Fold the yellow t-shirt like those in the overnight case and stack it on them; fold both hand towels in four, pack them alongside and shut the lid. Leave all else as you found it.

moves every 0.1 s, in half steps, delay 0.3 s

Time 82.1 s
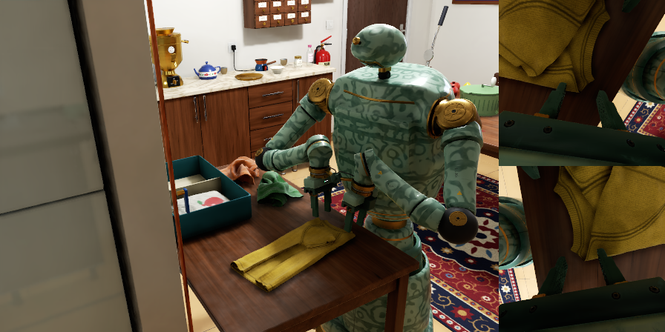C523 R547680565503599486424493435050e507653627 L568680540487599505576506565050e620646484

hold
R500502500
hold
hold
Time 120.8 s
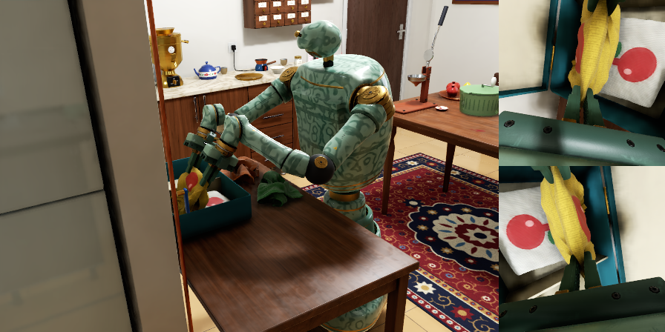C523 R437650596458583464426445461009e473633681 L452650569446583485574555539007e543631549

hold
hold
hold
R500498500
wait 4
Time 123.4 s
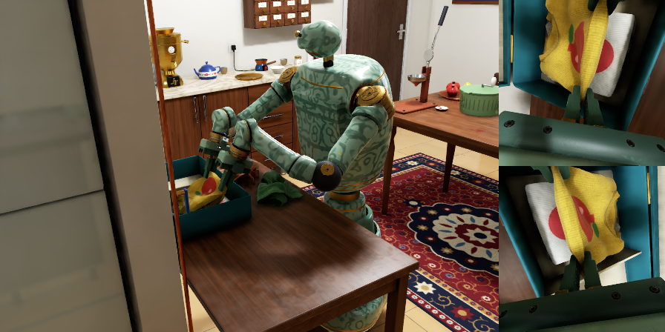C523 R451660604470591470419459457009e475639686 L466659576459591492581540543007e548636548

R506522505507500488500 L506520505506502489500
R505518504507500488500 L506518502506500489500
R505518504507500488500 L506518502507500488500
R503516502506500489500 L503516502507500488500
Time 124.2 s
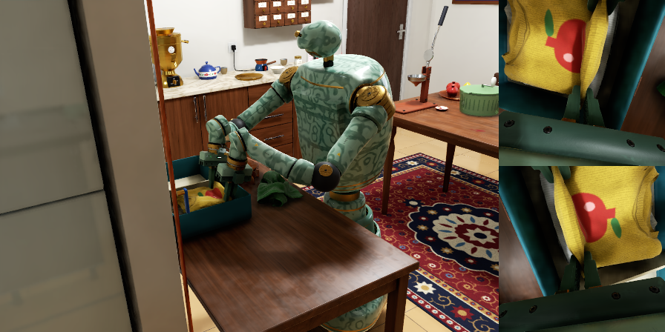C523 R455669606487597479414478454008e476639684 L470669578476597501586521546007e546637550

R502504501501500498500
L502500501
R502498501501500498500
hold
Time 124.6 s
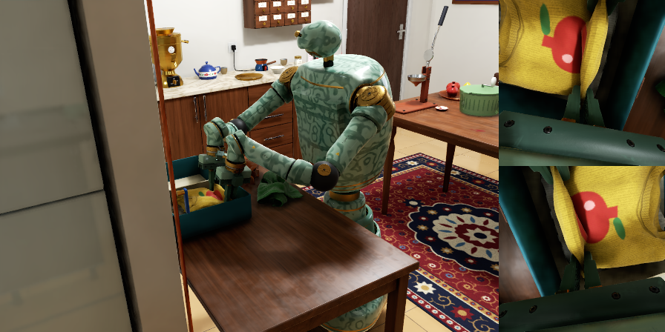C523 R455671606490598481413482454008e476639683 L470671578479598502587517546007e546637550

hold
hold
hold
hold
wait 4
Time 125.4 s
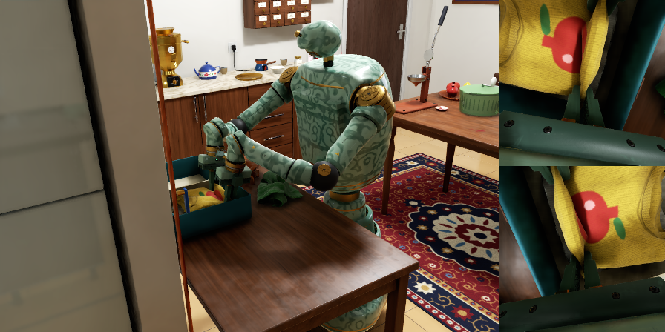C523 R455671606490598481413482454008e476639683 L470671578479598502587517546007e546637550

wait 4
R503502502504500495510 L504500501504500495503
R506504505507500488512 L508502503507500488513
R508504503507500485500 L508504503508500486500
R508502503507500485506 L506504505508500486506
R509500505506500489500 L508500506506500489500
R511498506505500494506 L511498506503500492506
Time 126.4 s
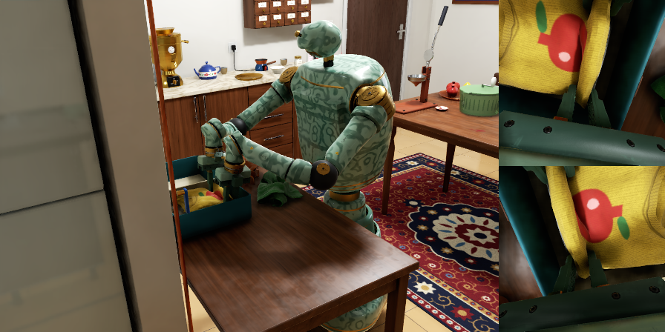C523 R456672606497599485412490454020e475638682 L471672579486599506588510547020e544635550

R511498506505500494500 L512498504502500494500
R509496505502500494500 L509496505502500494500
R508486503 L506486502
R505474504501500498500 L503474502
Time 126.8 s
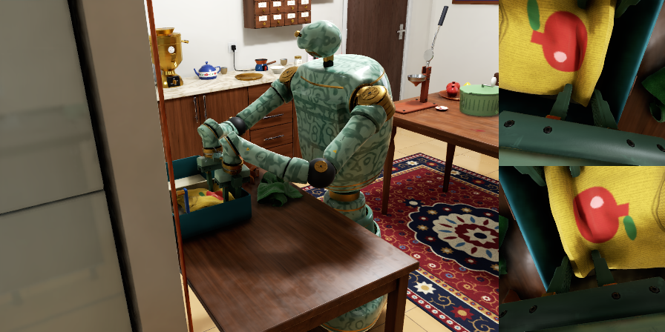C523 R458672607504599489412498453032e475636681 L473672580492599510588502547032e543634550

R503468502e494486495 L503468502
R503464502500500500504 L504466501500500500504
R503448505 L508448499
R504430511500500500504 L511428499501500498504e492458481
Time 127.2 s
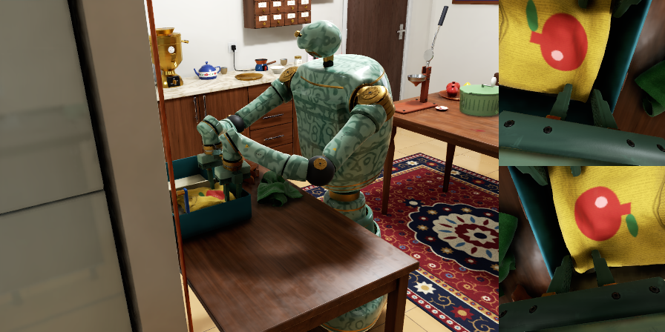C523 R459667608506599489411500453032e473634681 L474667580494599510588501547032e542631549

R506418512 L514420498
R507422513501500498503 L514422498500502500504
R508438522 L521438496
R511454529500498500503 L529454492500500500503
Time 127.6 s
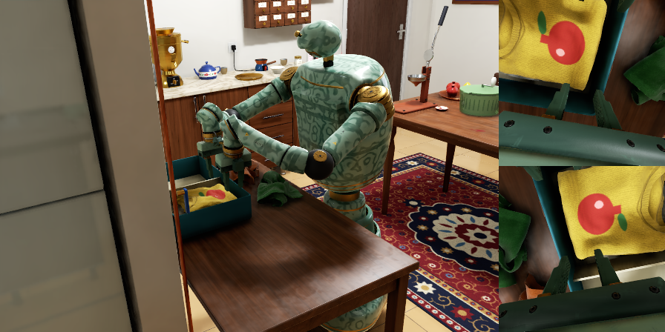C523 R459653610505599489411499453040e468624682 L476653580494599511588500547040e541622545

R511460531 L532460492
R511462531501500498504 L533460490501500498504
R508462532e489472524 L533462490
R508464529 L529466492
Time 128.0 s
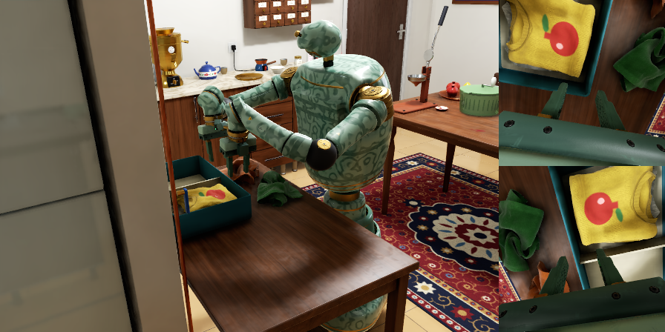C523 R461642615505599489412499453046e464615688 L481642578493599511588501547047e543613539

R506478518 L517478495498500499500
hold
hold
R500500500 L502500501
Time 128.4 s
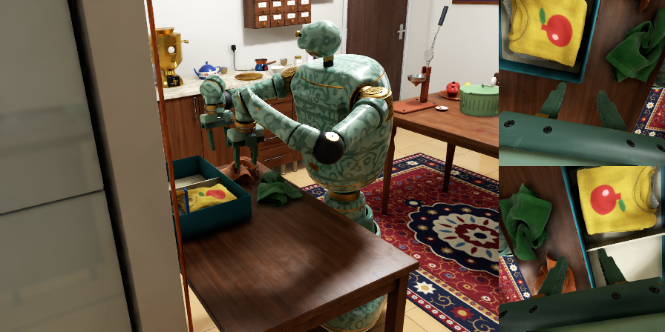C523 R463635621506599489412500453050e462610692 L487635577494599511588500547051e546607535

R502496501 L502496501
R502486501e497462510 L502486501e507470495
R502472501499500502500e498422522 L503472502e516432492
R503456502e504402521 L504456501e519410495
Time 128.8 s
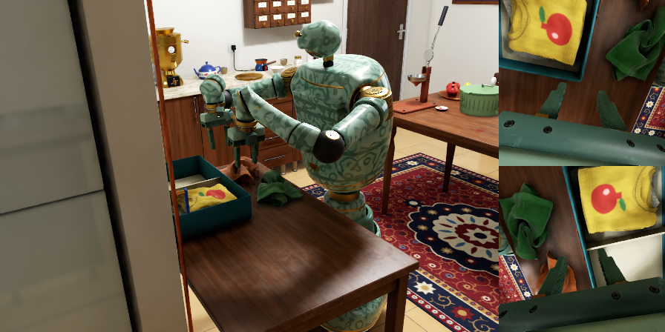C523 R463635621506599489412500453050e462609692 L487635577494599510588500547051e546607535

R504444501e509402515 L504446501500500503500e517406501
R502446501e511414509 L502446501e515416504
R500454500500500500500e512428507 L498454499500500500500e509430507
R500460500e512440504 L500460500e508442509
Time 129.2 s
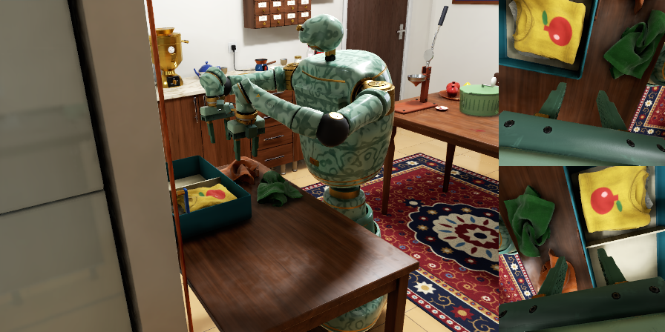C523 R464626621505599489412499453050e462590696 L487626577494599510588501547051e550589534

R500462500e513442503 L500462500e508444509
R500470500e513446503 L500470500e508450509
R500486500e509466502 Le503468505
R500498500e502486497
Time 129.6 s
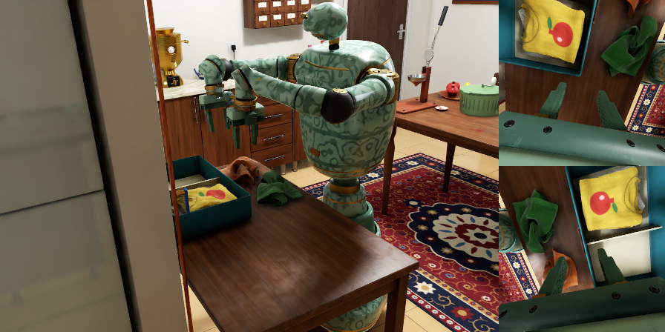C523 R463617621505599489412500453050e465575697 L487617577494599510588501547051e552575536

L498500499501500498500
hold
R502496501500500500500 L502496501
hold
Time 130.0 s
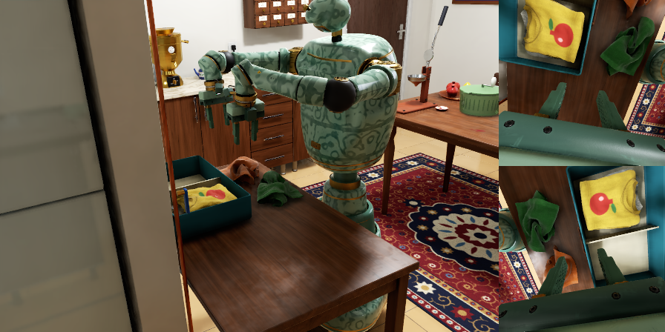C523 R463615620505599489412500453050e466571698 L487615576495599511588500547051e552571536

B500503500
B499509500
B497516500
B496524500
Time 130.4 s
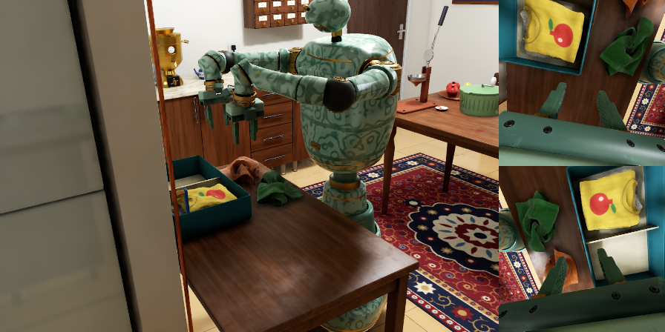C523 R463615620506599489412500453050e466571697 L487615576495599511588500547051e553571536

B495531500
B494538500
B494543500
B493547500
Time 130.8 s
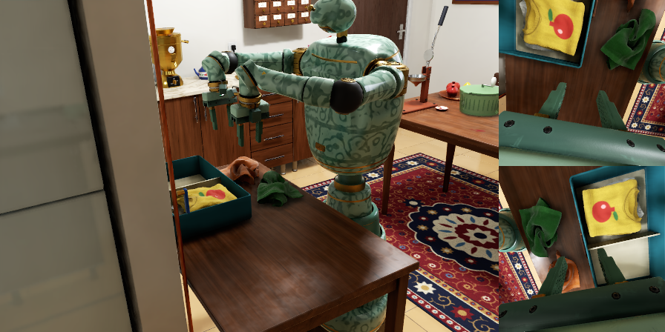C523 R469615613506599489412500453050e472571689 L493615569495599511588500547051e559571528

B492550500
B492554500
B492555500
B492555500
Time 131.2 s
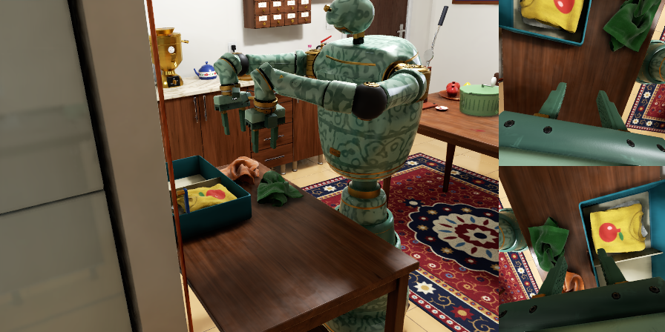C523 R481615596506599489412500453050e485571673 L505615552495599511588500547051e571571512

B492554500
B492551500
B492549500
B493545500
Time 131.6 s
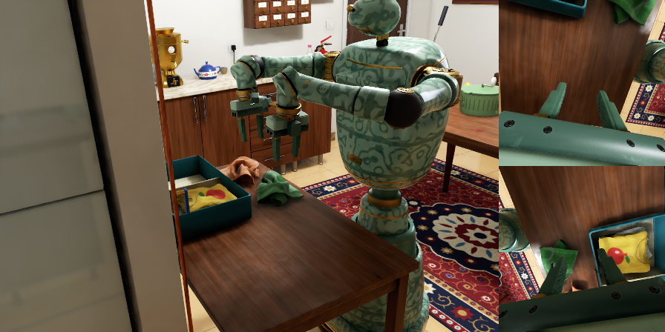C523 R496615576505599489412500453050e499571653 L520615532495599511588500547051e585571492

B494539500
B495533500
B496526500
B497519500
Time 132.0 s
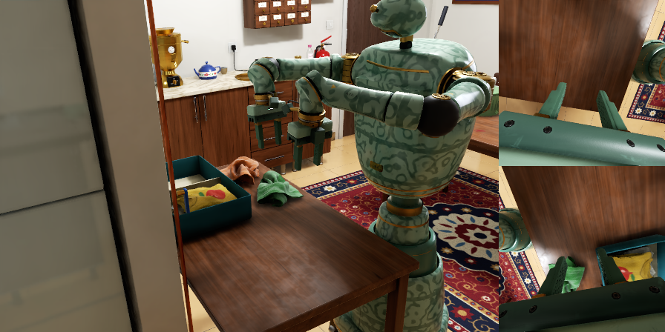C523 R508615560505599489412500453050e511571637 L532615516494599511588500547051e597571476

B499511500
hold
R498500503
hold
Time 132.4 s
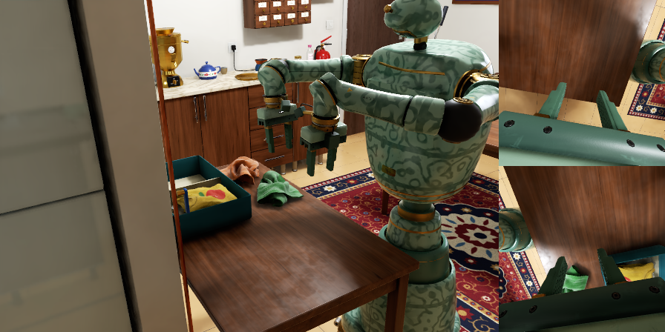C523 R514615552505599489412500453050e516571630 L537615509494599511588500547051e603571469

hold
hold
hold
hold
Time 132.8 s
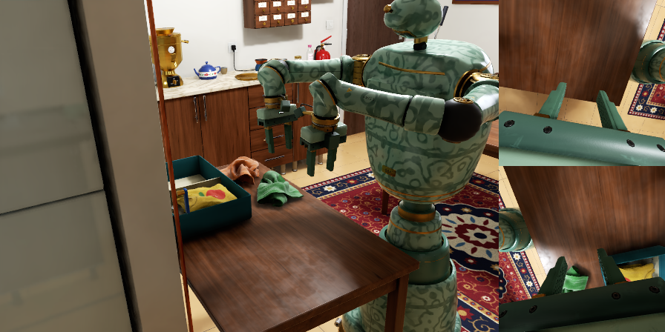C523 R513615553505599489412500453050e516571630 L537615509495599511588500547051e603571469

R504506511500504500500
R510514523502510501500
R516524535503516500500
R518530545503522500500
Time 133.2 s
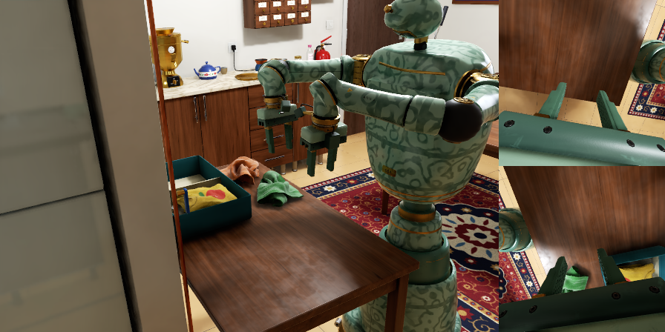C523 R513616553505599489411500454050e516571631 L537615509495599511588500547051e603571469

R523538558503528500500
R528544568506532499500
R530548572506532499500
R530550572506532499500
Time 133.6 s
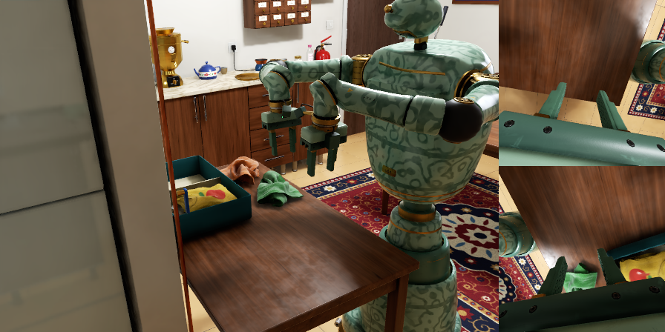C523 R517622563503599490405500469050e516573640 L537615509495599511588500547051e603571469

R529550573506534499500
R529546571506534499500
R530548572506534499500
R530548572506534499500
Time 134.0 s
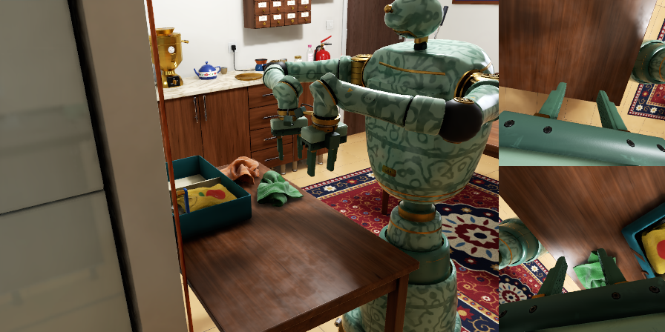C523 R524633579501600493400501494050e518577654 L537615509495599511588500547051e603571469

R530550572506534499500
R529548571506532499500
R529550571506532499500
R528552565506532499500
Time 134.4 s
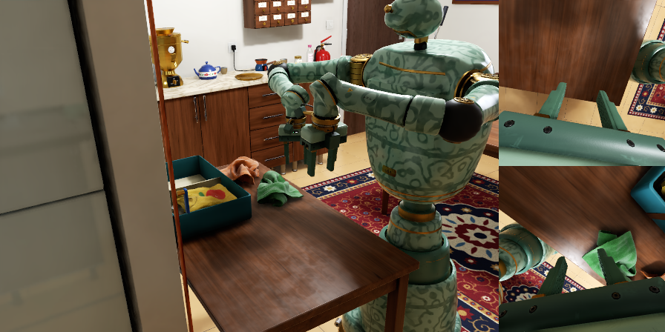C523 R530645594500600497402501521050e522580667 L537615509495599511588500547051e603571469

R520564549503524500500
R514576531501514498500
R506574515
R502566504
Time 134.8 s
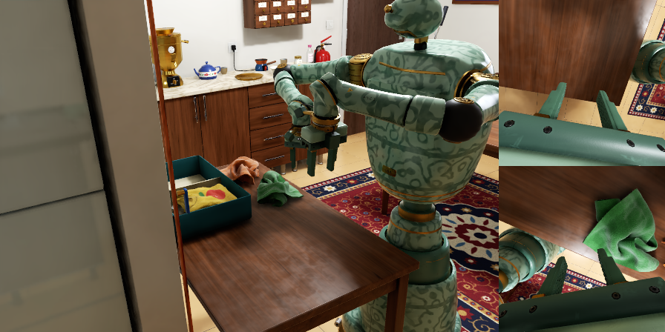C523 R536657608500600500409500542050e528585678 L537615509495599511588500547051e603571469

R501550498
R501534498
R500516500
R502504501
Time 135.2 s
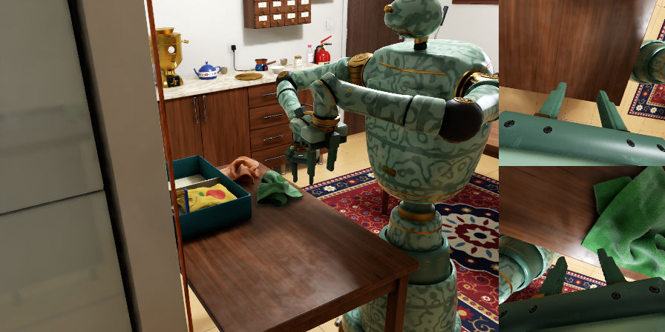C523 R537672610501600500410501544050e529592677 L537615509495599511588500547051e603571469

hold
hold
R500504500
R497510500
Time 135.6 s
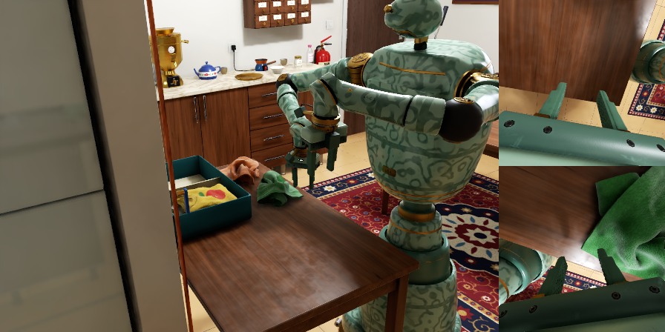C523 R537674610501600500410500544050e529593677 L537615509495599511588500547051e603571469

R497516500
R497520500
R494526501
R493530499
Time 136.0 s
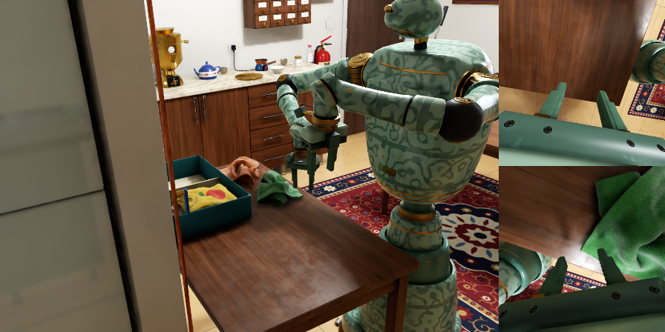C523 R536676610500600500410500544050e529594676 L537615509495599511588500547051e603571469

R494528501
R496524502
R497516500
R498510499
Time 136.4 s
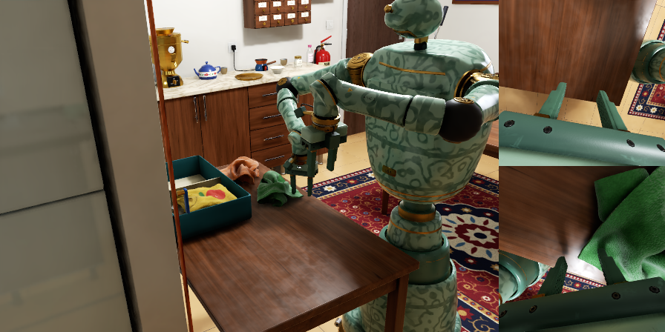C523 R535682610501600500410501544050e529597675 L537615509495599511588500547051e603571469

R500508500
hold
R500506500500500500500
hold
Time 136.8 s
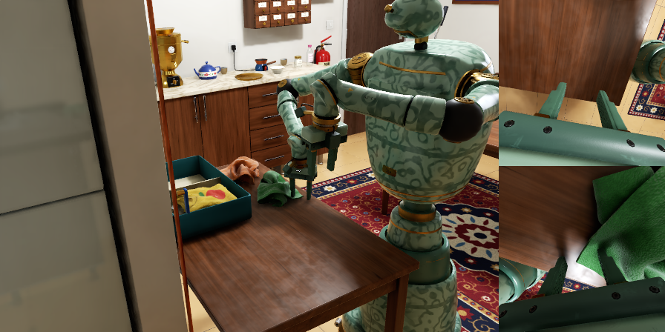C523 R534684610500600500410500544050e530598674 L537615509494599511588500547051e603571469

hold
R495506503498500499493
R488506506498500499486
R488506506
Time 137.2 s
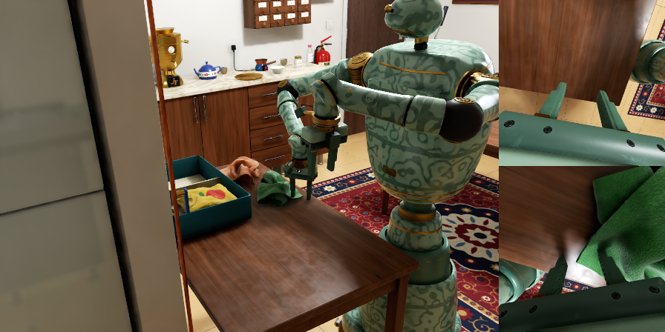C523 R534684610499600501410499544050e529598674 L537615509494599511588500547051e603571469

R491506505500500497490
R492506507500500497490
R492506507500500500494
R488506509500500500500
